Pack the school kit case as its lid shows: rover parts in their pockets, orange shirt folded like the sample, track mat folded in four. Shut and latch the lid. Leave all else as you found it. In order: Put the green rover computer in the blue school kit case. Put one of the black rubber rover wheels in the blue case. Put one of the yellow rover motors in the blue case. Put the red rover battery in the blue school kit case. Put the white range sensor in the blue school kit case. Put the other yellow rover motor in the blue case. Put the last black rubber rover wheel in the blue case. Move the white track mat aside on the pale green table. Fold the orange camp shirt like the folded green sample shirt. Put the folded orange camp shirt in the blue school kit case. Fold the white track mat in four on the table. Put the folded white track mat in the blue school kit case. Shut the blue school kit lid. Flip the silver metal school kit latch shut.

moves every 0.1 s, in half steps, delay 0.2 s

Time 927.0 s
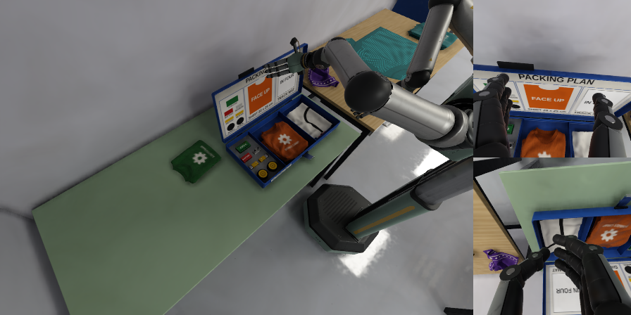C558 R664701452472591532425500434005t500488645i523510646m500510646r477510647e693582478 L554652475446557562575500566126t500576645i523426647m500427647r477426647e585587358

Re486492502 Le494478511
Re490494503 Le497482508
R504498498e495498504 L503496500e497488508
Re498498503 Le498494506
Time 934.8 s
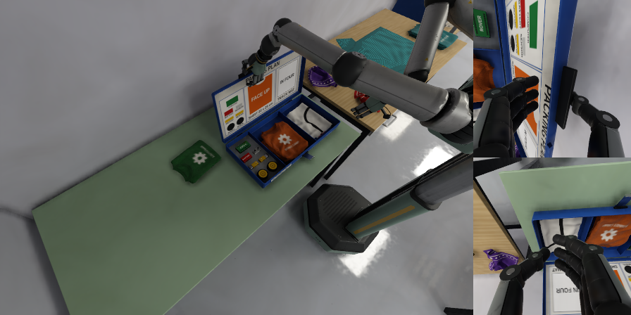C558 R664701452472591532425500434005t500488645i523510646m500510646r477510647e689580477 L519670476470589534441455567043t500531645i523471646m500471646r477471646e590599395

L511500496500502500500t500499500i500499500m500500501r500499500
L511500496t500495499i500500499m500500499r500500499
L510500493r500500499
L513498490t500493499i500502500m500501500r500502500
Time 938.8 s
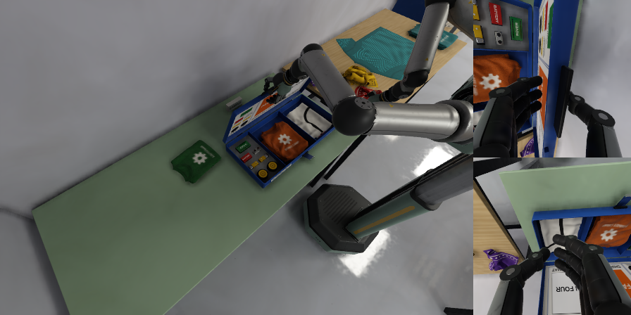C558 R664701452472591532425500434005t500488645i523510646m500510646r477510647e689580477 L544672449466586539444448564032t500526645i523476647m500476647r477476647e580600347

hold
L503496500
hold
L502498501
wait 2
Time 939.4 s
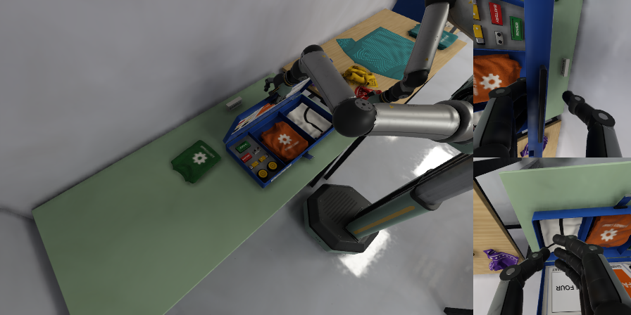C558 R664701452472591532425500434005t500488645i523510646m500510646r477510647e689580477 L544672449466586539444448564032t500526645i523476647m500476647r477476647e580600347

hold
L509500492t500503500i500497500m500497500r500498500
L516504485t500506500i500494500m500494500r500493500
L520508480500500503500t500508500i500493500m500493500r500492500
L519506482
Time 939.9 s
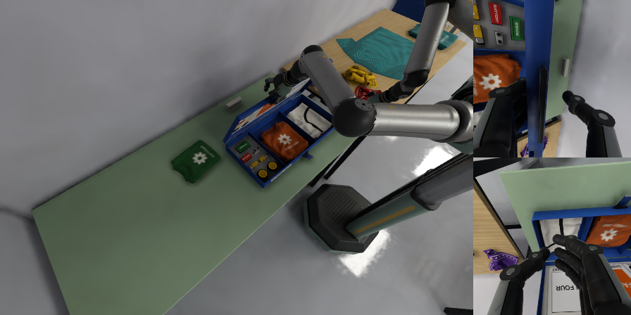C558 R664701453472591532425500434005t500488645i523510646m500510646r477510647e689580477 L545673448466586539444448564035t500527645i523474647m500474647r477475647e580600346

L519506482502500501500r500498500
L519506482
L519508482502500501500
L519508482503500502500i500499500m500499500r500499500
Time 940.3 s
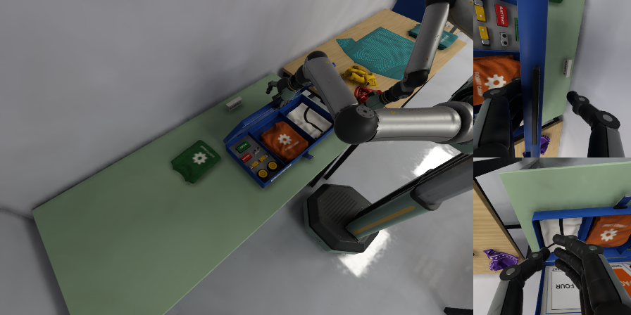C558 R664701452472591532425500434005t500488645i523510646m500510646r477510647e689580477 L548675443465585540444447564048t500533645i523468647m500468647r477468647e581602341

L520510480t500504500i500495500m500495500r500496500
L520514480t500507500i500493500m500493500r500493500
L520514480502500501500r500493500
L520514483r500495500
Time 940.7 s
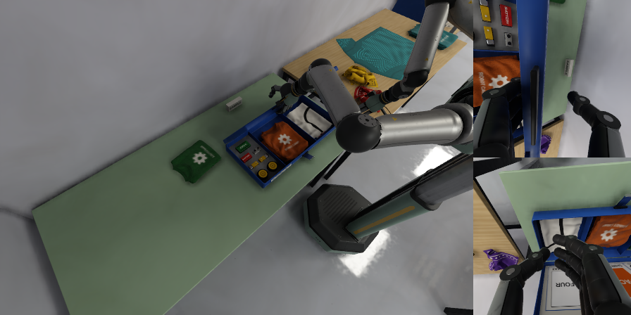C558 R664701452472591532425500434005t500488645i523510646m500510646r477510647e689580477 L552677439464584541445445563052t500535645i523466647m500465647r477466647e581604335

L520516480500500503500
L520514480r500500499
L522514481503502502500r500501500
L522514481t500501500i500499500m500499500r500501500
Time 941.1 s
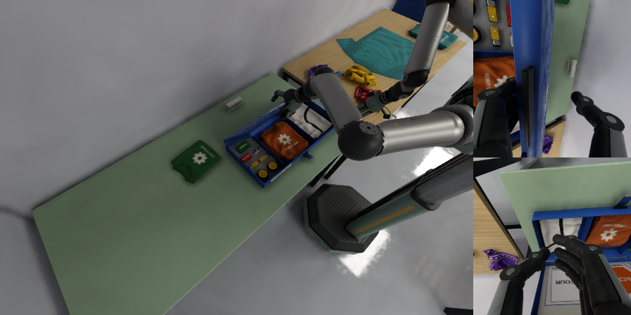C558 R664701452472591532425500434005t500488645i523510646m500510646r477510647e689580477 L556681435463583542446444563062t500540645i523461647m500461647r477460647e582605331

L520516480502500501500i500499499m500499499r500499500
L519518482502500501500r500499500
L519522482503500502500
L519522482r500501500
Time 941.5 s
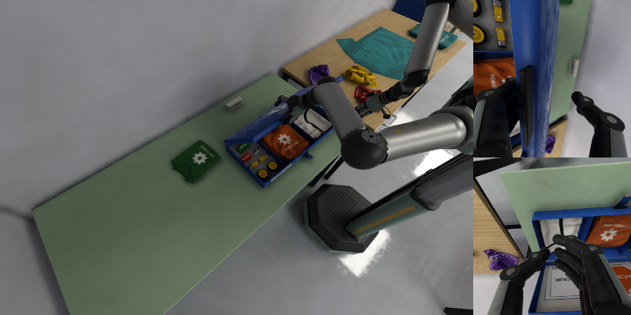C558 R664701452472591532425500434005t500488645i523510646m500510646r477510647e689580477 L560685431462582543446442562063t500541645i523460646m500460647r477460647e584607326

L519520482503500502500
L522522481
L520520483502500504500
L519520482i500500501
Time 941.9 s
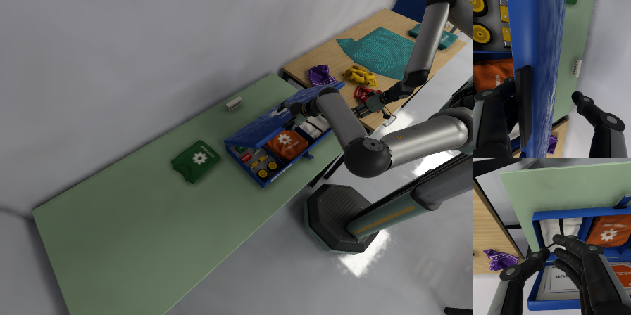C558 R664701452472591532425500434005t500488645i523510646m500510646r477510647e689580477 L563690426461580545447440560064t500541645i523459646m500459646r477459647e586610321

L518522483503500502500m500501501r500502500
L516524485503500502500i500501501
L515522486503500502500
L515522486i500502500
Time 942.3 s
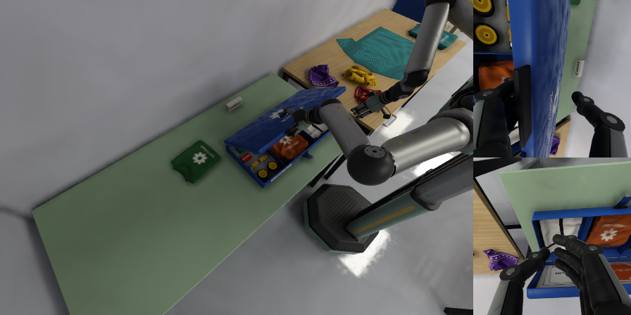C558 R664701452472591532425500434005t500488645i523510646m500510646r477510647e689580477 L567696423459578546449438559064t500541645i523459647m500459647r477459647e588611317

L515524486502500501500m500502500
L514524488503500502500
L515522486503500502500
L515522486503500502500i500502500
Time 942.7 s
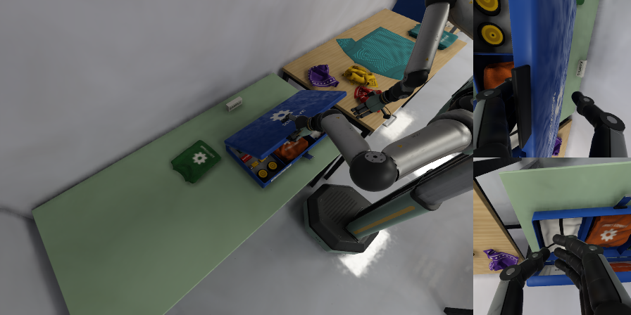C558 R664701452472591532425500434005t500488645i523510646m500510646r477510647e689580477 L569702420458577548450436558064t500541645i523459647m500460647r477460647e589613314

L510512493
hold
hold
L507506498
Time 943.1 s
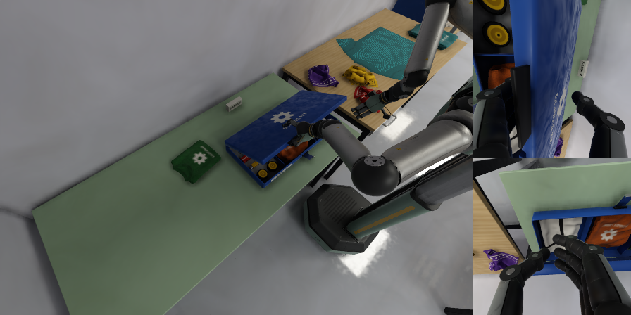C558 R664701452472591532425500434005t500488645i523510646m500510646r477510647e689580477 L571706417457576549450435557063t500541645i523460647m500460647r477460647e590614313

L509514494502500501500i500501499
L510518493m500501499
L508518493
L509520494502500501500
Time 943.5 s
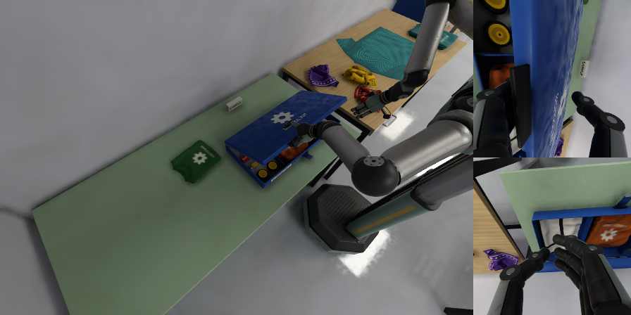C558 R664701452472591532425500434005t500488645i523510646m500510646r477510647e689580477 L572708417456575550451434557063t500541645i523460646m500460647r477460647e590615313

L510520493m500501500e496502505
L510518493
L508516496502500501500
L509520494
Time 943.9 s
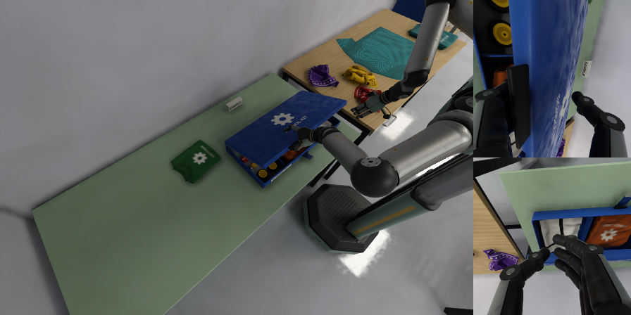C558 R664701452472591532425500434005t500488645i523510646m500510646r477510647e689580477 L573713415456574550451433556063t500541645i523460646m500460646r477460647e590616313

L508520493502500501500i500501501
L508518493
L509518494i500501501m500501501
L508518496502500501500
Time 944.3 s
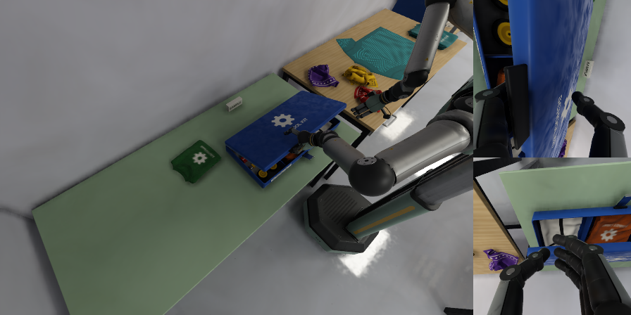C558 R664701452472591532425500434005t500488645i523510646m500510646r477510647e689580477 L575718413455574551452432556063t500541645i523460646m500460646r477460647e590618314

L506518495
L506516495502500501500
L508516496502500501500
L507518498502500501500
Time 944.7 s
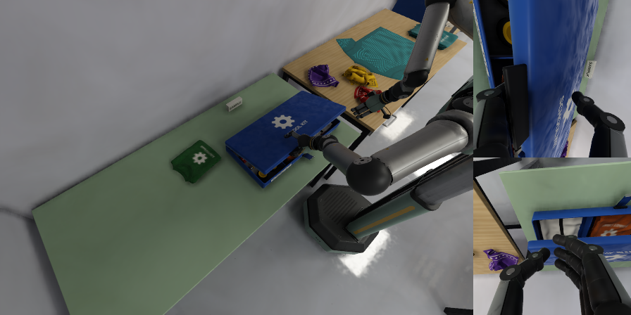C558 R664701452472591532425500434005t500488645i523510646m500510646r477510647e689580477 L576722412455573552452431555064t500541645i523460647m500460647r477460647e589620316

L505516496502500501500
L506516495503500502500
L508516496i500501499
Lm500501499
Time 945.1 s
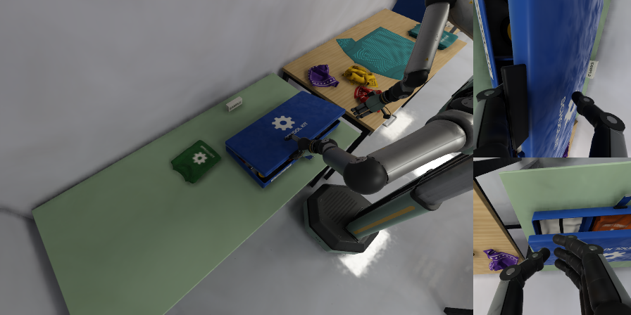C558 R664701452472591532425500434005t500488645i523510646m500510646r477510647e689580477 L576726411454571553453430554063t500541645i523460647m500460647r477460647e589622317

L503500500
hold
Lm500501500
hold
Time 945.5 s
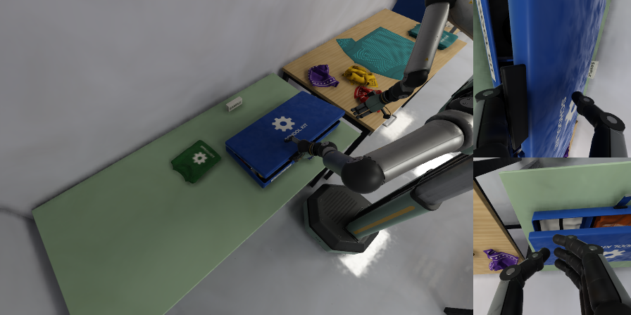C558 R664701452472591532425500434005t500488645i523510646m500510646r477510647e689580477 L577728411454571554454429553063t500541645i523460646m500460646r477460647e589623318

L506502499
L507506498
L505508496
L505506496499498502500i500501501
L506506495
L506508495
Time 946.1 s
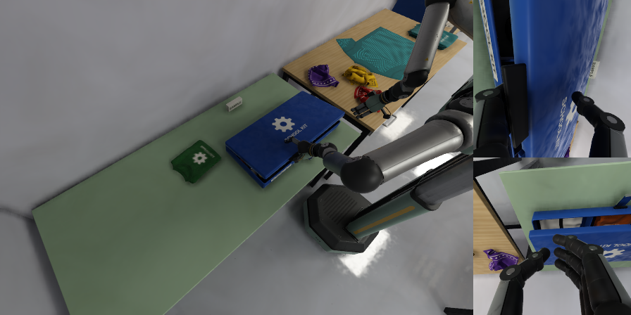C558 R664701452472591532425500434005t500488645i523510646m500510646r477510647e689580477 L577730411454571554453429553063t500541645i523460646m500460646r477460647e589624319

L505508496i500501500m500501501
L508506496
L508506496
L508504493m500501500
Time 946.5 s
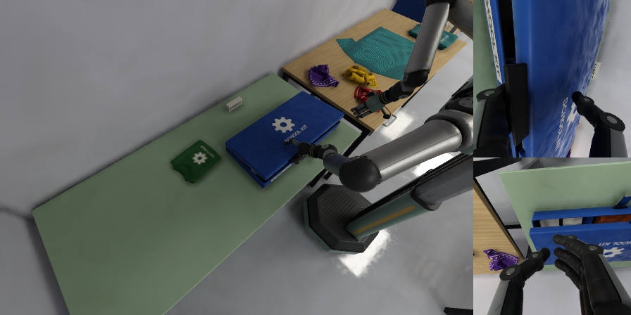C558 R664701452472591532425500434005t500488645i523510646m500510646r477510647e689580477 L578733410453571553454429553063t500541645i523460647m500460647r477460647e588626320

L509504492
L512502491
L512502491
L510502493
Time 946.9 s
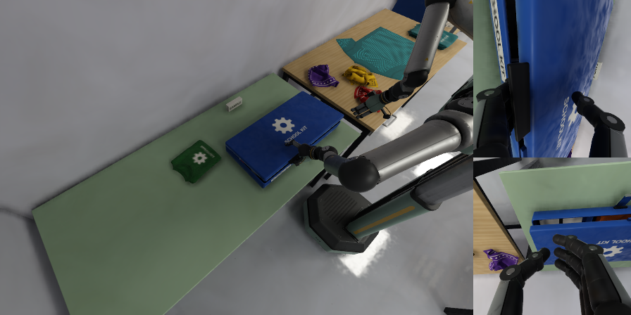C558 R664701452472591532425500434005t500488645i523510646m500510646r477510647e689580477 L579734408453571553454429553063t500541645i523460647m500460647r477460647e589627320

L510498493m500501499
L512496491i500501499
L510498490
L510498490
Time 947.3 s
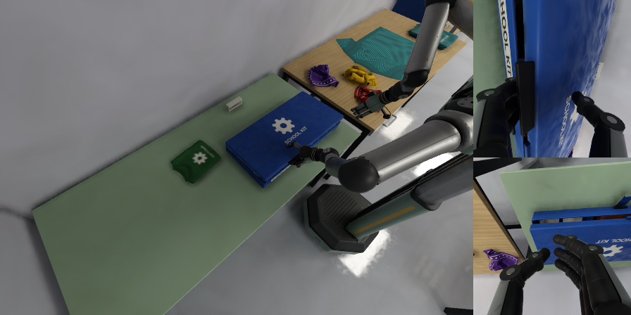C558 R664701452472591532425500434005t500488645i523510646m500510646r477510647e689580477 L581735407453571553454429553063t500541645i523460647m500460647r477460647e589627320

L510498490
L512498491
L510496493i500501500
L506498495i500501500
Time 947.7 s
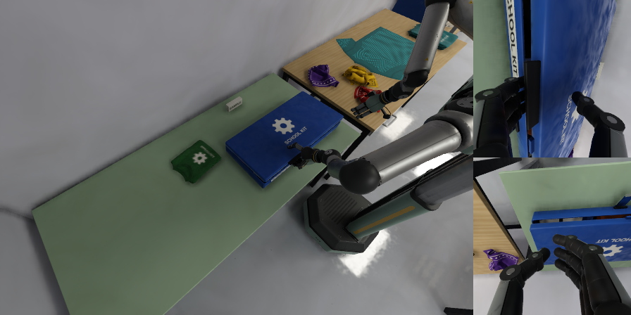C558 R664701452472591532425500434005t500488645i523510646m500510646r477510647e689580477 L582735405453571553453429553064t500541645i523460646m500460646r477460647e589628319

L505504496
L504506498
L504506498
L504506498
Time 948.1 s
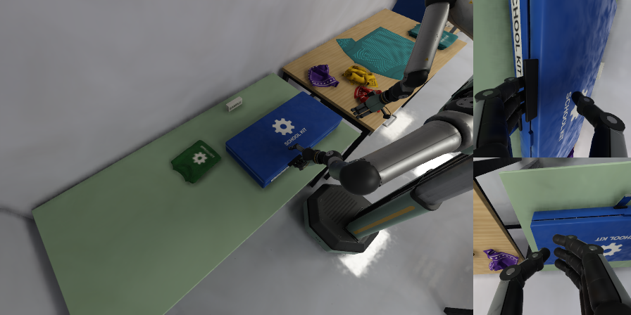C558 R664701452472591532425500434005t500488645i523510646m500510646r477510647e689580477 L583736404453571553454429553063t500541645i523460646m500460646r477460647e589628319

L504506498i500501501m500501501e504508498
L504506501e506512495
L504506498e505508494
L503504500r500499500
